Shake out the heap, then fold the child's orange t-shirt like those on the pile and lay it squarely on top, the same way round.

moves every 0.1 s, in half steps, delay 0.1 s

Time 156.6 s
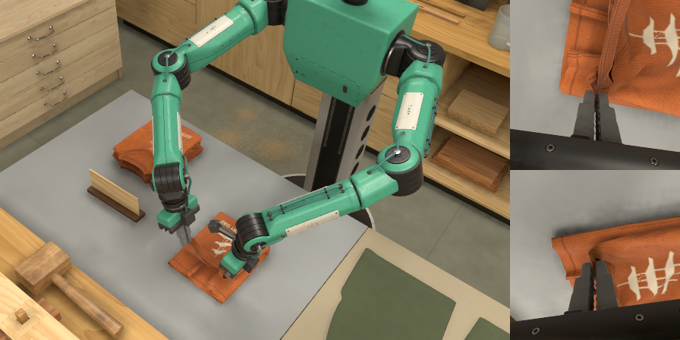C546 R476813480520597483560501580004e459742582 L507813456481597511559503580004e603727479

R490526486 L492526489e465526515
R496508497 L496506497e480510509
hold
hold
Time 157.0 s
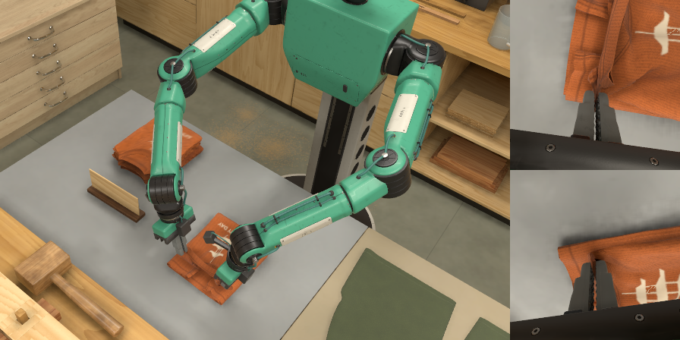C546 R474818477520597484560501580004e464745578 L505818454481597511560503580004e598732482

hold
R500498502
hold
hold
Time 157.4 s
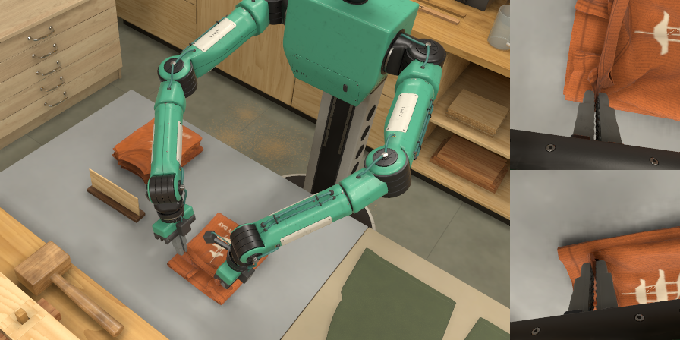C546 R474818477520597484560501580004e464745578 L505818454481597511560503580004e598732482

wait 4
R500506500 L503506505
R500512500498502502500 L505512505498498502500
R500514498496502501500 L503514505495498503500
R498510498496502501512 L502510502495500503512
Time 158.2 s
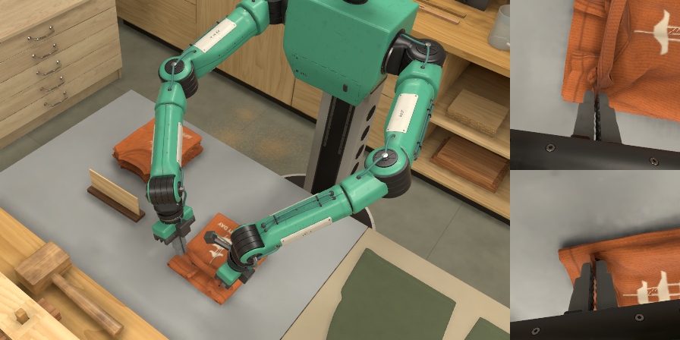C546 R474820477519597483561502579004e465746577 L506820454480597511560503580004e598732482

R496504497495502503500 L500504500495500503500
R495498495495500503518 L499498496495498503525
R493494491493502505500 L493492491493498505500
R492492487489504506500 L490492486489498506500
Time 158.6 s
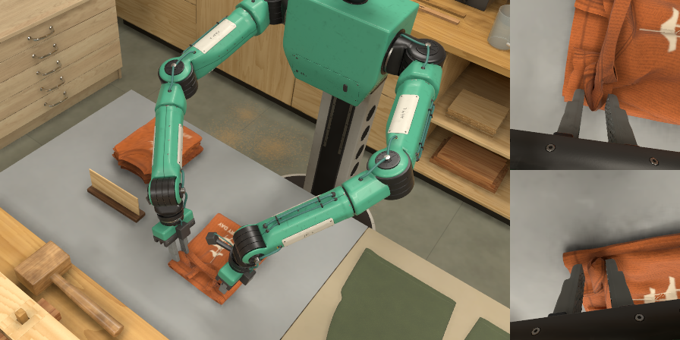C546 R473821476518596480562505579028e465746578 L506821454478597507559507581029e600733481

R485492480484504510500 L485492480484496510500
R478492472482506512500 L480492473482494512500
R477492466482506513500 L477490466482494513500
R477490464482506513503 L475490466482496513500e483498506
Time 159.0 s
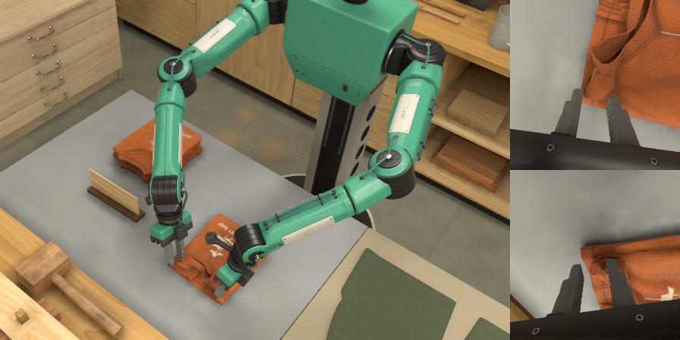C546 R470820471510595470563517575028e464746578 L502820449471596497556519581029e600732481

R478482469482506513500 L477484466482496512500
R479474475484506512505 L480472473484496510506
R490458488489504506500 L492454489489496508500
R503442505493502503507 L503442505493498505511
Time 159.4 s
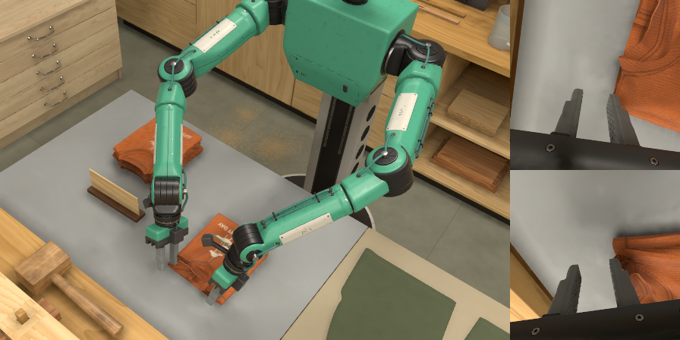C546 R465817464500591458564532570034e464745578 L497817442464592485551533579029e598730481

R516434527 L517436523
R526438540 L523438536
R520460531 L518460527e517466492
R510484514 L508484513500500500500e500486498
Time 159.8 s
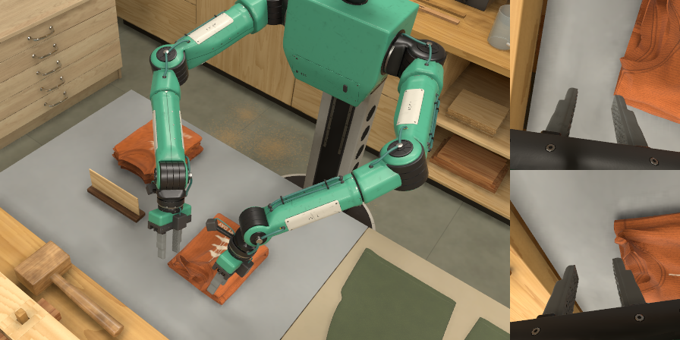C546 R467805467498590456564535568041e457738583 L499805445462590481549537579040e605720478

Le493502503
hold
hold
hold
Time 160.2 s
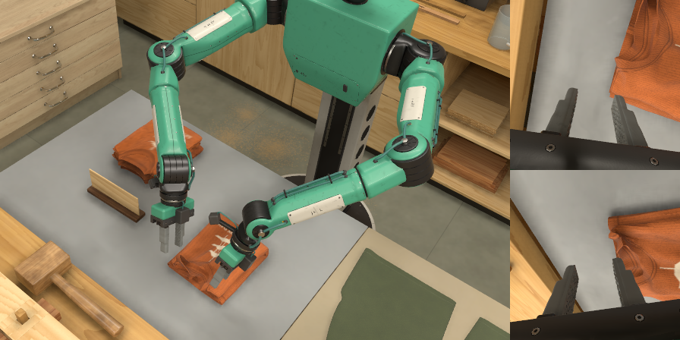C546 R468803468499590456564535568041e456737584 L500803446462591482549537579040e606718478

R501496504
L502496502
R502498502 L502496502
hold
hold
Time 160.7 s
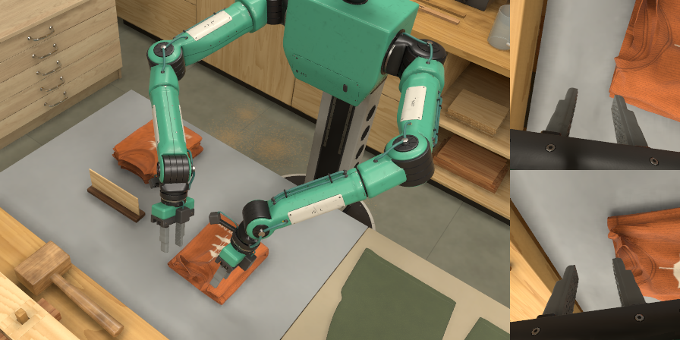C546 R468803469499590456564535568041e456737584 L500803446462591482549537579040e606717478

hold
R526494532500498502504 L522496531500502500504
R548492560502496502509 L542494559500506500509
R558490575504496503500 L554490575502508498500
R558490575504496503504 L552488572502510498505e544478492
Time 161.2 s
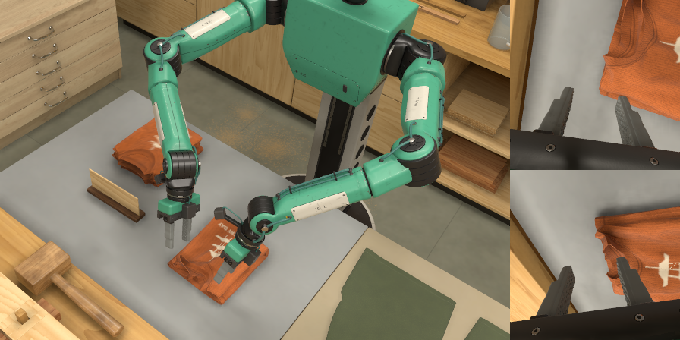C546 R473803474498590456563535569049e452736588 L505803452461591482551537578049e611715477

R558494573 L552494572502510498500e541480494
R556496573504496501504 L550496570502510498504e539482496
R558494573504496503500 L550498572502508498500
R558496573 L550498570502506498500
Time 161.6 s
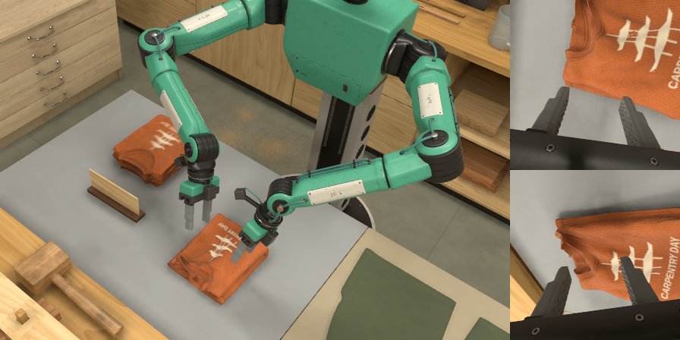C546 R485801490498591458561535572057e447734596 L515801467461591486556535575058e621710475

R555510569502498500500e491504517 L548512570
R551526566e493514517 L545526567500502498500
R551534566e496520516 L543534567
R547532564 L539530564
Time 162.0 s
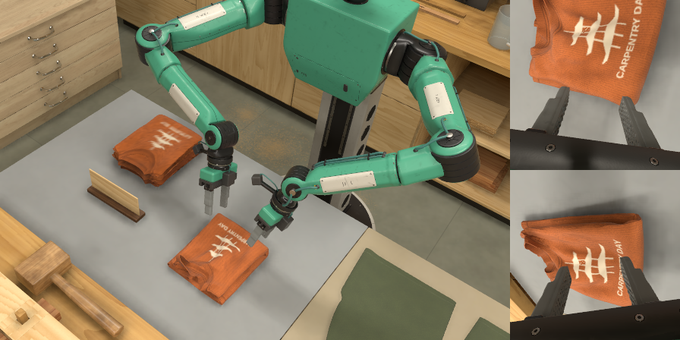C546 R497803504498591459559535573057e444735600 L526804481462591488559535573058e629709475

R532518541 L526518542
R514506516
L502500502
hold
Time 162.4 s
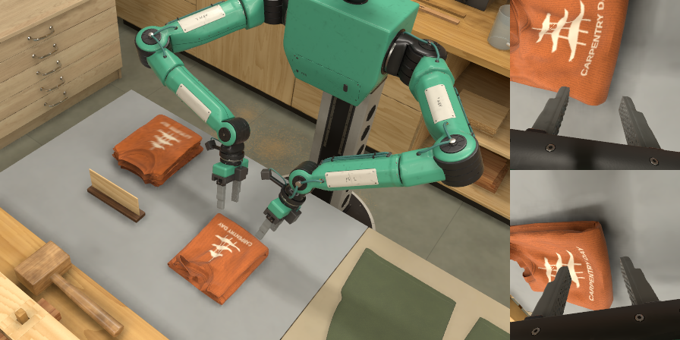C546 R504808513498591459559534573057e444738603 L531808490462592488559535573058e631712474

hold
hold
hold
R500498500 L500500502
L500500500
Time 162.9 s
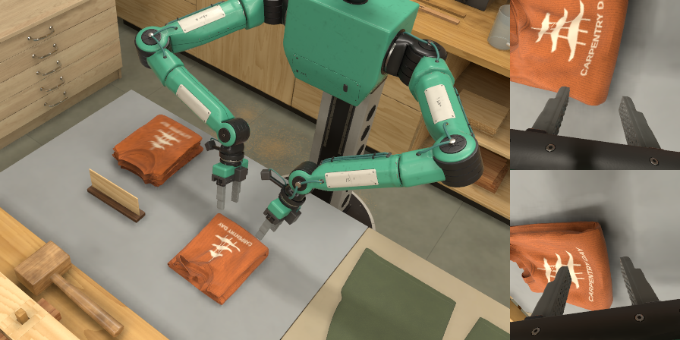C546 R503808512498591459559534573057e444738603 L531808489462592488559534573058e631712474

hold
R500498502
hold
R498510500500500500497 L500510502500500500497
R493530493 L496528497
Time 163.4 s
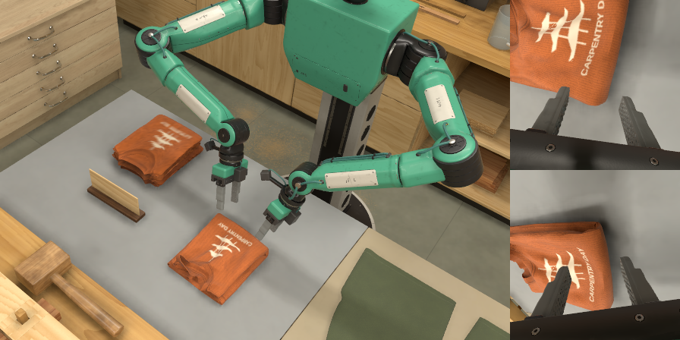C546 R503808512498591459559534573057e444738603 L531808489462592488559534573058e631712474

R490546488 L493544493500500500495
R488548486 L491548491e476530500
R492542489 L495544495e478524499
R495530495 L496530497
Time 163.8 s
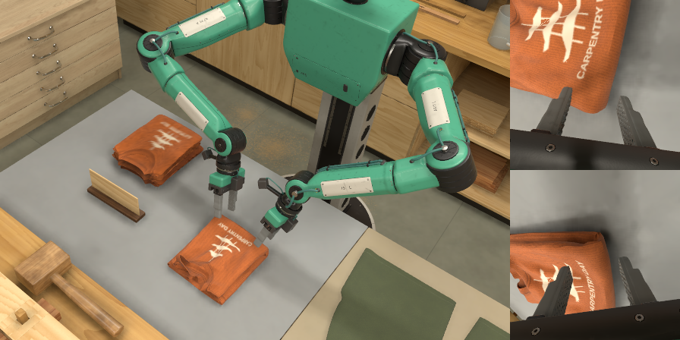C546 R501816510498591459559534573054e446743602 L530816488462592488559534573053e628717474

R498520500498500500497 L498520500
R500518500 L498518500
R498514498500500500495 L498514498500500500495
R498508498 L498508498
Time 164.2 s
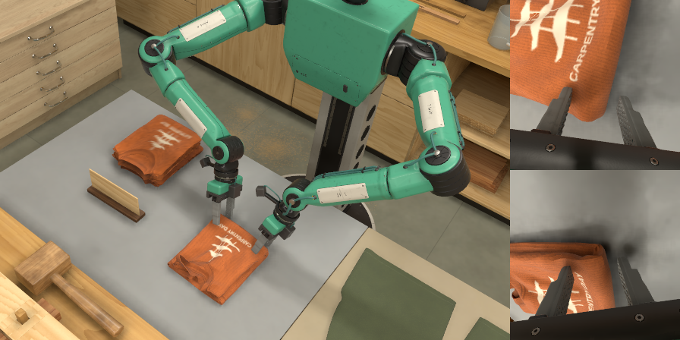C546 R500822509498591459559534573051e446746602 L529822487462592488559534573053e626721474

R498502498500500500495 L498502498500500500495
R498502498 L498500500
R498500498500500500495 L498500500500500500495
R498500498 L498502498
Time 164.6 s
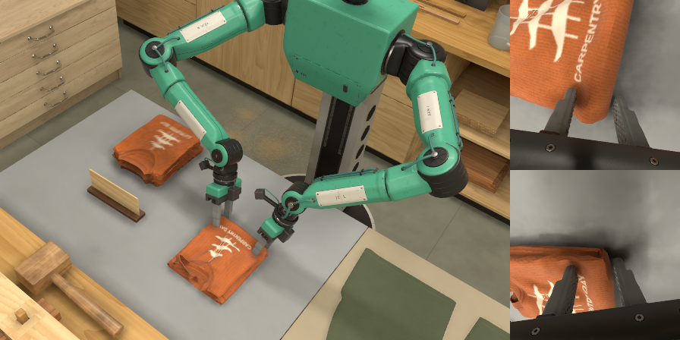C546 R500824508498591459559534573041e447747601 L528824486462592488559534573042e625721474

R496500497500500500495 L498502498500500500495
R496502497 L498500498
R496502499500500502495 L498500498500500502495
R498502500 L496502497
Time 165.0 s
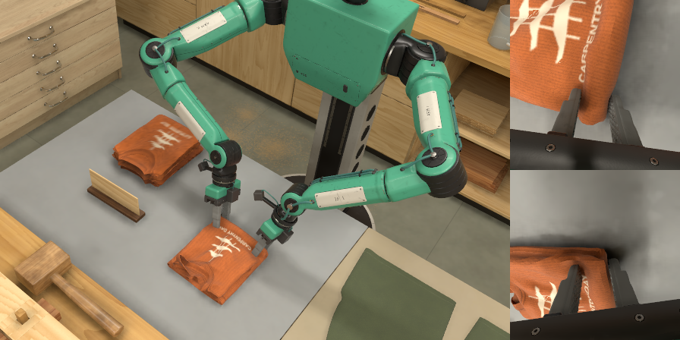C546 R499824507498591459559534573032e447747601 L528824486462592488559534573033e625722474

R498502498500500500495 L498502498500500500495
R498502498 L498500500
R498500500500500500495 L498500500498500500495
hold
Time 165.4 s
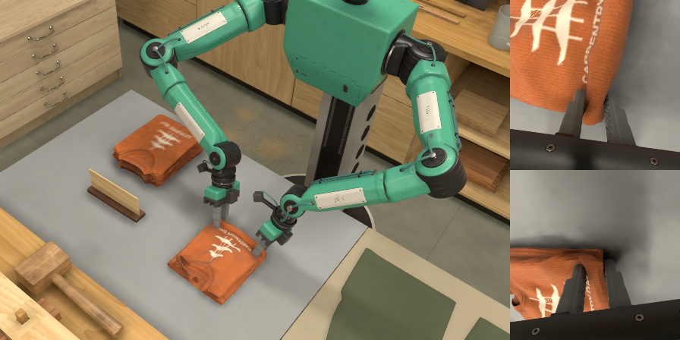C546 R498825506498591459559534573022e447747601 L527825485461592489559534573023e624722475

R500500502500500500495 L500500500500500500495
hold
R500500500500500500496 L502500500500500500495
hold
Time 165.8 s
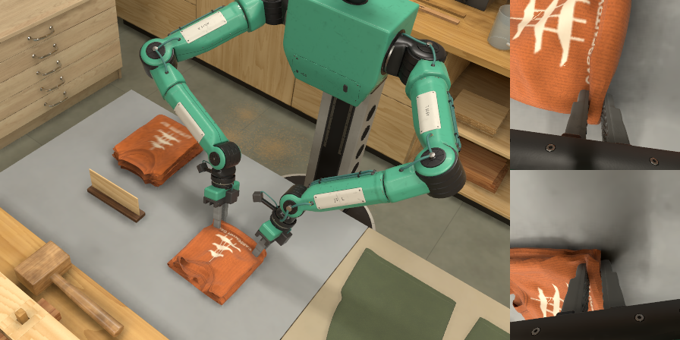C546 R498825506498591459559534573014e447747601 L527825485461591488559534573015e624722475

R500500502500500500496 L502500502500500500497
R500500502
L500500502500500500497
hold
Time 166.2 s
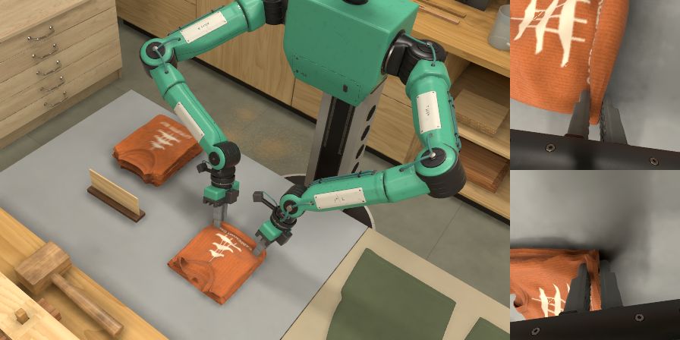C546 R498825506498591459559534573011e447747601 L527825485461591488559535573011e624722475

R502500502500500500497 L502502502500500498497
hold
hold
L502500500
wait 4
R500490500498502502500 L500490500498500502500
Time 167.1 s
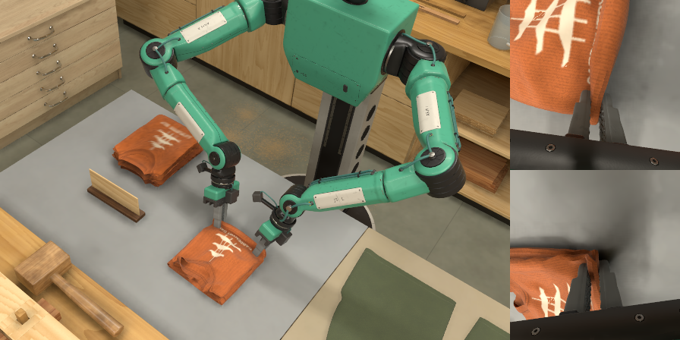C546 R498825506498591459559534573010e447747601 L527825485462592488559534573011e624722475

R498478498e499486496 L498478498495500503500
R495462493495500503497e494476497 L495462493495500503500
R490448486493498505500 L490448488495500505497
R481436479493500505500 L483436479493500505500
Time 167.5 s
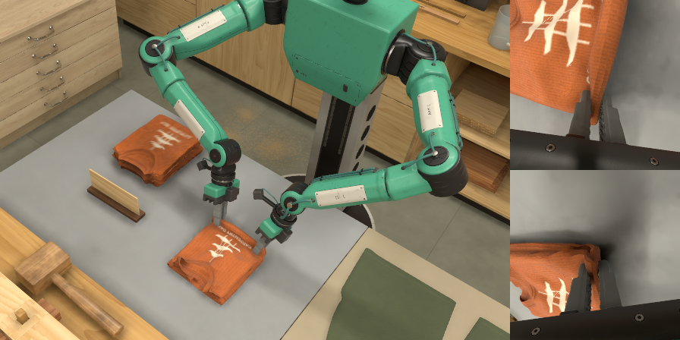C546 R498821505496590457559536572009e447744600 L526821484460591486559537572010e625720474

R476428470495500503500 L478428470
R473424466 L473424466e485450504
R471420461502500498500 L469420461502500498500
R470418459505500497500 L469418461505500497500
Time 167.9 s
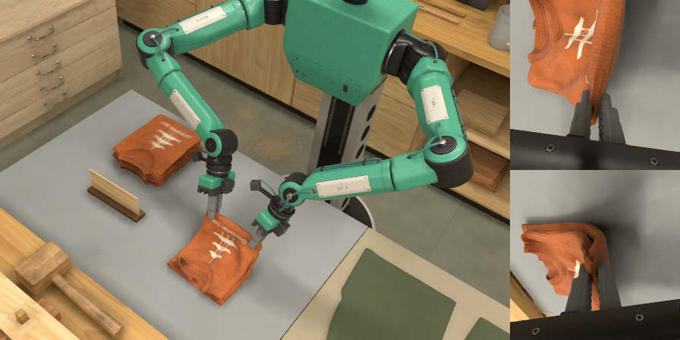C546 R493807499494589454558540571009e445737600 L522807478458589484558540571009e626712475

R469418461507500495500 L471416463507500495500
R473416466509500493500 L473416466509500493500
R474414468509500491500e509454477 L474414468509498493500
R479414475509500491500 L479416477511498492500
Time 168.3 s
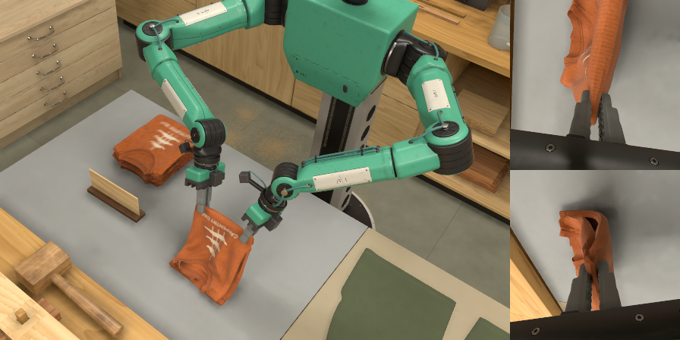C546 R487792492497591458559535573009e446728596 L516792470461591487559535572009e623703476

R482416483511500492500 L482414485511500492500
R483418493511498492500 L482416495509500491500e475476508
R480414501509498493500 L484416502509498491500e468468511
R476414511509498493500 L478414513509496493500e466468513
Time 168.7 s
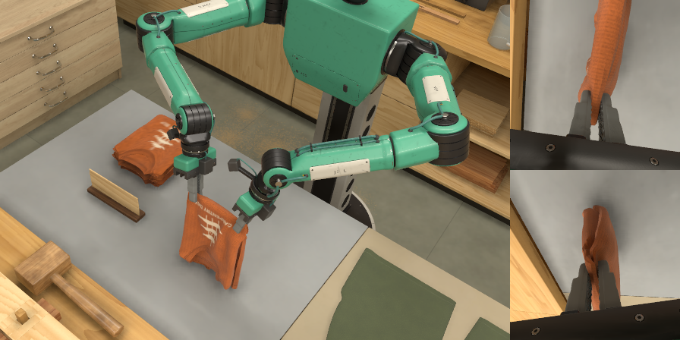C546 R482772486504594467561524576009e447719592 L511772465467594496561524575009e620698477

R471416518509496493500 L474416523509496493500e463470515
R468420526 L469420530507496495500e459472516
R465428529504496499500 L469428532505496497500e459470518
R465440531505496497500 L469438534502496498500
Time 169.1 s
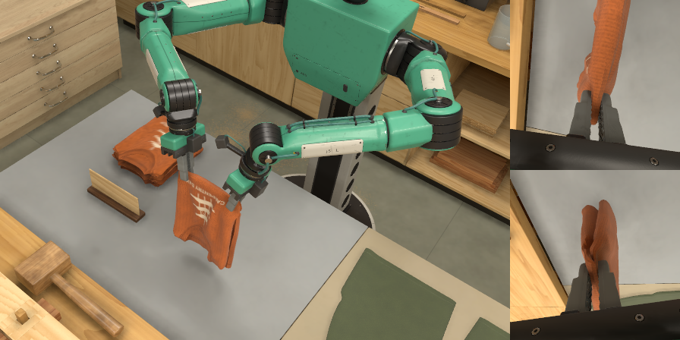C546 R476754489509596472560517578009e447711594 L505755469472596501560517578009e613690480

R468448528 L471448532502496498500
R474464524502498498500 L478464527
R483474520 L483474520
R492486511 L492486511
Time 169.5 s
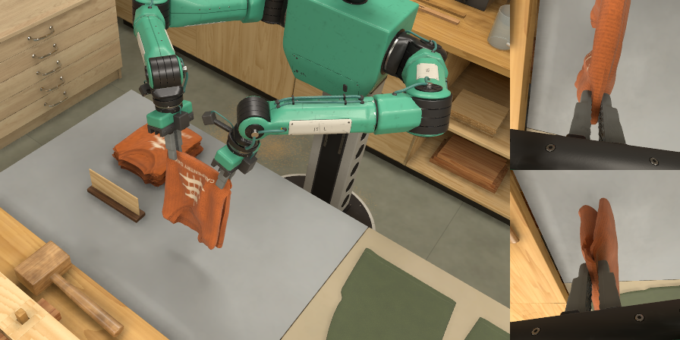C546 R469744495512596474559514580009e444707599 L499744475474596502558514580009e607685484

hold
hold
hold
hold
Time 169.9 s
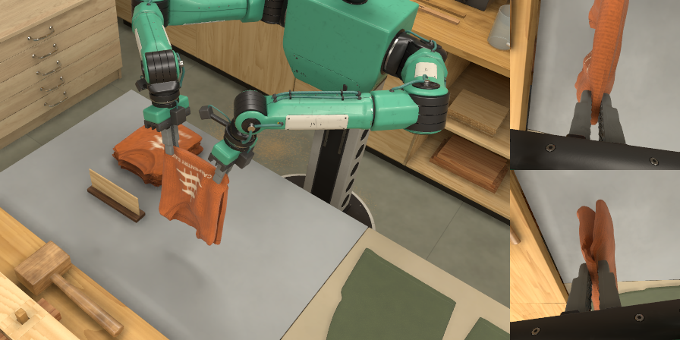C546 R468742496512596475558514580009e444706600 L497742476474596502558514580009e606684484

hold
hold
hold
hold
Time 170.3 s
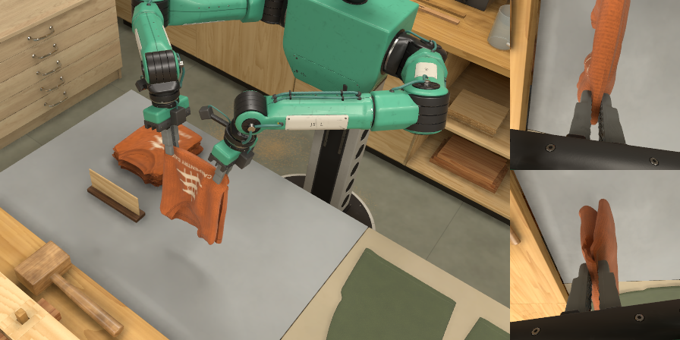C546 R468742496512596475558514580009e444706600 L497742476474596502558514580009e606684484

hold
hold
hold
hold
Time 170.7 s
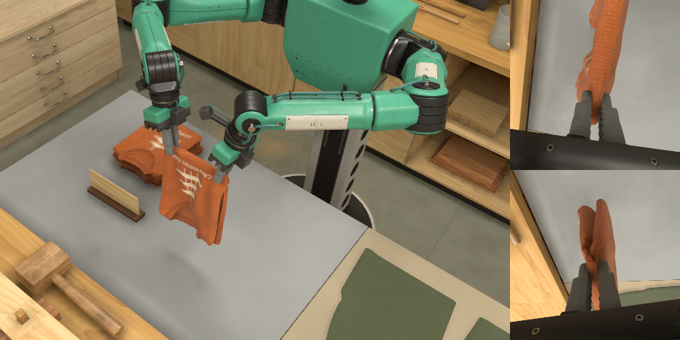C546 R468742496512596475558514580009e444706600 L497743476474596502558514580009e606684484

hold
hold
hold
hold
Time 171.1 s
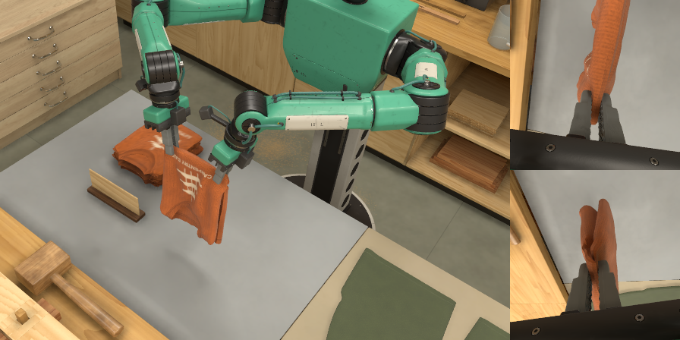C546 R468742496512596475558514580009e444706600 L498743476474596502558514580009e606684484

hold
hold
hold
B500499500
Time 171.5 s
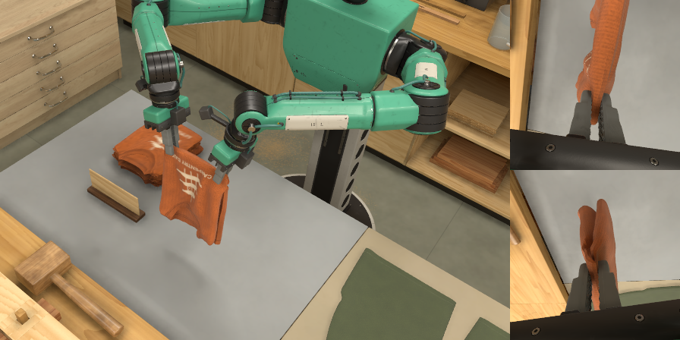C546 R468742496512596475558514580009e444706600 L498743476474596502558514580009e606684484

B498494500
R502498502 B495485500
B492474500
B489463499
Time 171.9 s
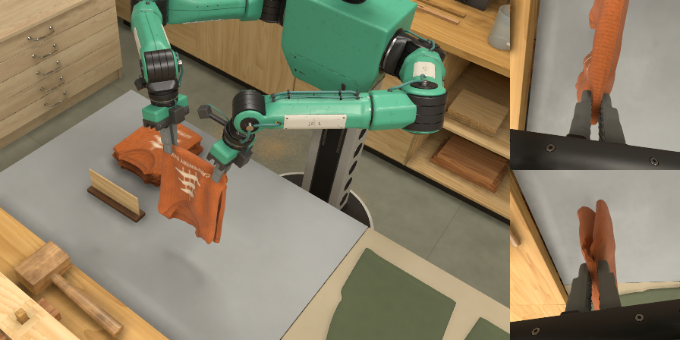C546 R467743498511596475558514580009e442706603 L497743477473596502558514580009e604684486

B486454499
B483447499
B482441498
B481437498
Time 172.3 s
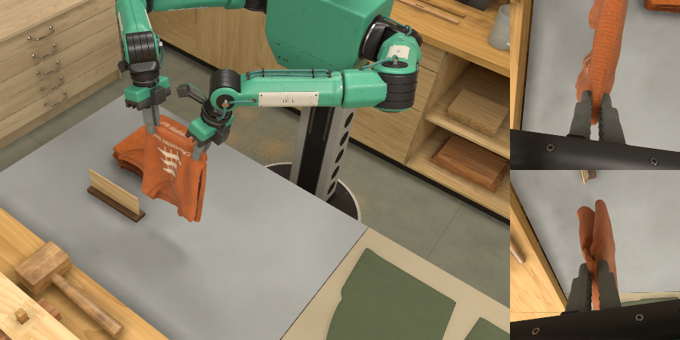C546 R452742517512596475559514580009e430706618 L482742497474596502558514580009e592684502

B480435499
B480435499
B480435498
B481439498
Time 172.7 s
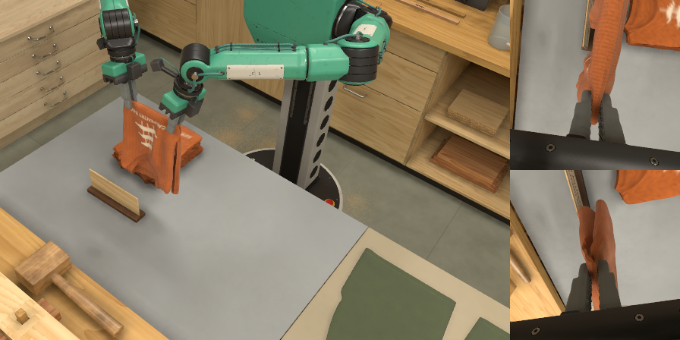C546 R436742537511596475559514580009e413706641 L466743517474596502559514580009e574684524

B483444498
B485451499
B488459499
B490467499
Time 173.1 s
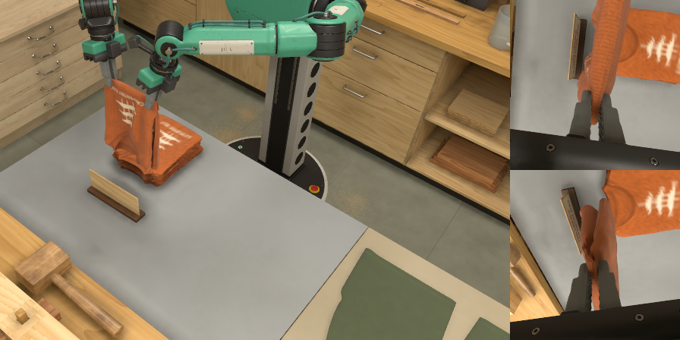C546 R418742560512596474559514579009e398706662 L448742540474596502559514579009e558684544

B493477500
B496488500
hold
hold
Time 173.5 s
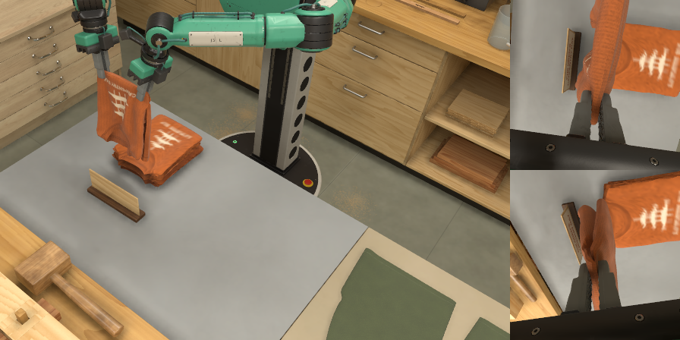C546 R413742568512596474559514579009e391706671 L442742547474596502559514579009e552685553

hold
hold
hold
hold
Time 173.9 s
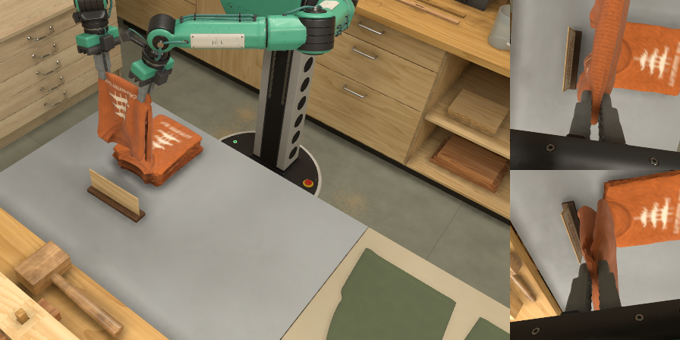C546 R414742567511596475559514579009e391706671 L443743546474596502559514579009e551684553

hold
hold
hold
hold
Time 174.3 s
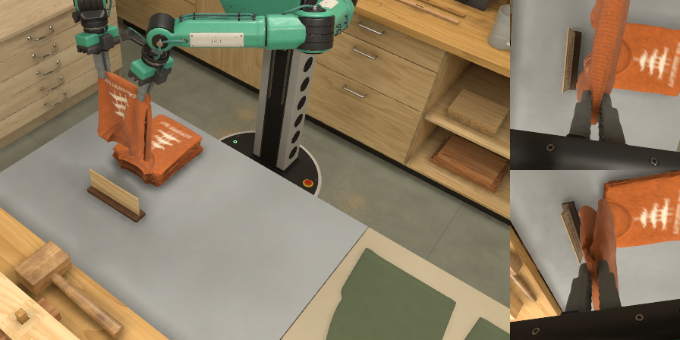C546 R413742567511596475559514579009e391706671 L443742546474596502559514579009e551684553

hold
hold
hold
hold
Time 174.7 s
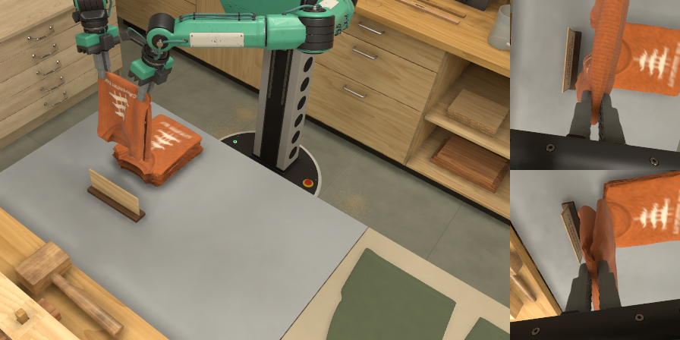C546 R413742567511596475559514579009e391706671 L443743546474596502559514579009e551684553

hold
hold
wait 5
R508504503493498507500 L507504505493498505500
R511510506484496512500 L513510508484498512500
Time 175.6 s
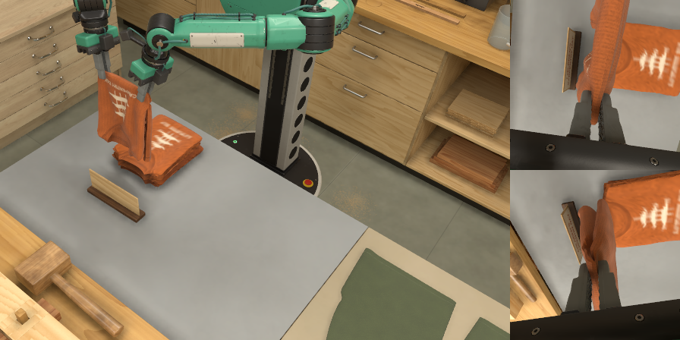C546 R413742567511596474559515579009e391706671 L443743546473596502559515579009e551684553

R517520509480498515500 L519518511480498515500
R521528509477498517500 L523526511477498517500
R521538511477498517500 L520536513477498517500
R518542513477498517500 L520542515477498517500e523494497
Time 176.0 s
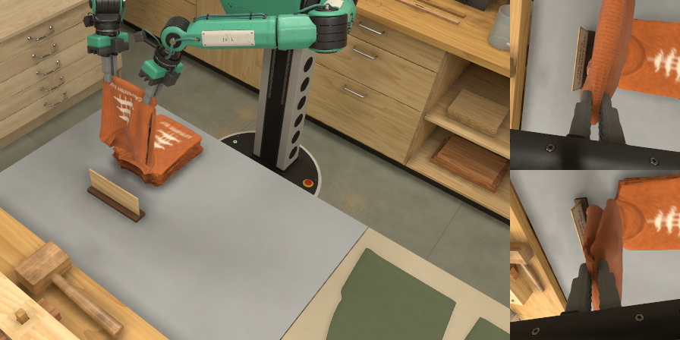C546 R417748568501592460555533577009e388708677 L447748548463592487555533577009e559683552

R518544517478500515500 L517546519480500515500e514494500
R517546523480500513500 L517546523480500513500
R518546527482500510500 L519546525484500512500
R520544529487500508500 L520544529486500510500
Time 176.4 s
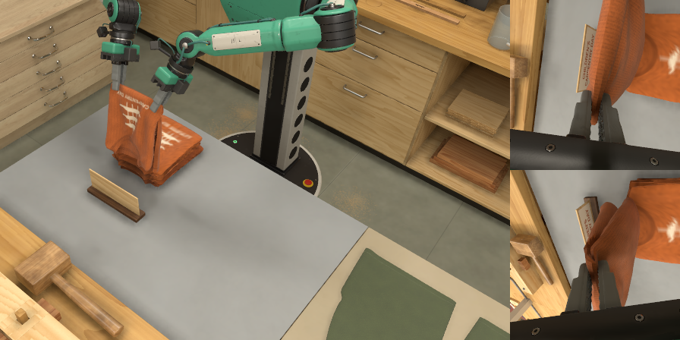C546 R420756571492585448551548571009e385714684 L450757551454585475551548571009e563681551

R522542530491500507500 L522542530489500506500
R524540532491500507500 L524540532491500505500
R523538534493500505500 L523538534493500505500
R525538536495500503500 L525538536495500503500e495522493
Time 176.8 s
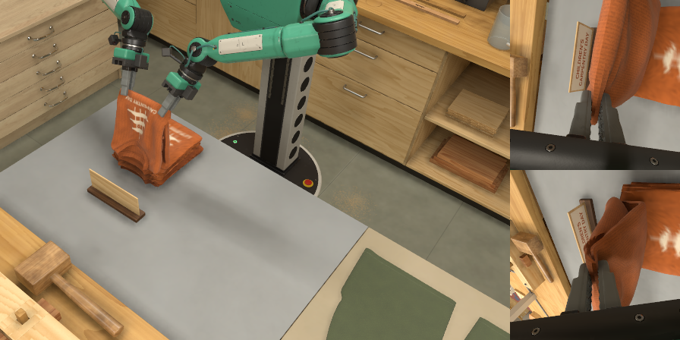C546 R425767578487579441547558567009e383720689 L455767558449580468548557567009e564684550

R525538536497500504500 L525536536495500503500e495520493
R525538536497500504500 L525540536
R525538534496500501500 L525540534498500502500
R524534530496500501500 L522534530495500503500
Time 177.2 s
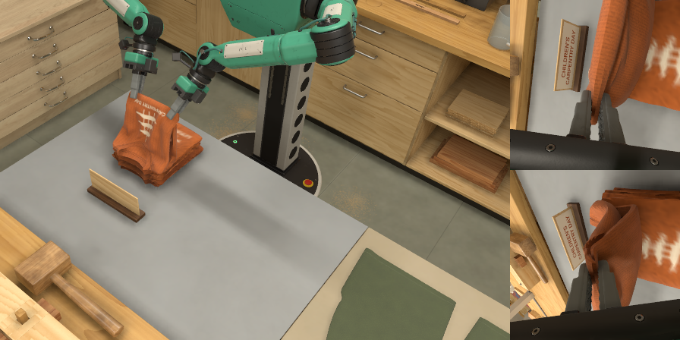C546 R430775585485578439546560565009e382725693 L460775566448578466546560565009e563689548

R515520520 L515520520
Re500500500
R502500502
hold
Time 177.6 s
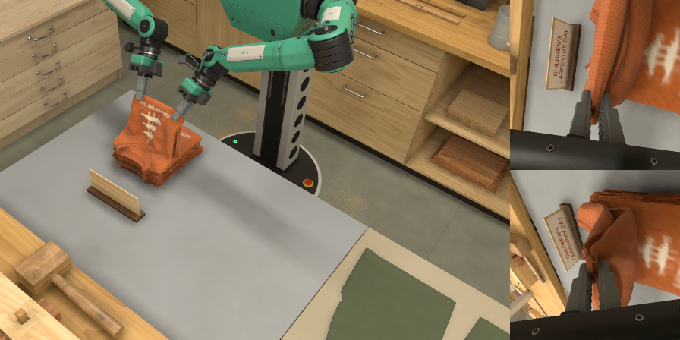C546 R432779588485577437546561564009e382728695 L462779569447577464546562564009e563693547

hold
hold
hold
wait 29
R508512511 L508512511
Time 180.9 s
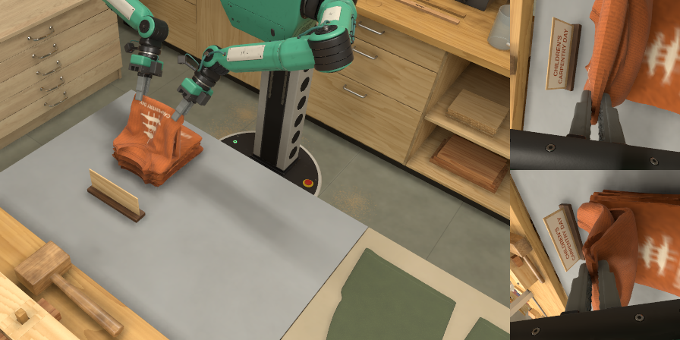C546 R432779588485577438546561564009e382728695 L462779569447577464546562564009e563693547

R515526522 L515526522
R520534529 L520536529
R520534529498500502500 L522538531e488526496
R522540530 L522540530
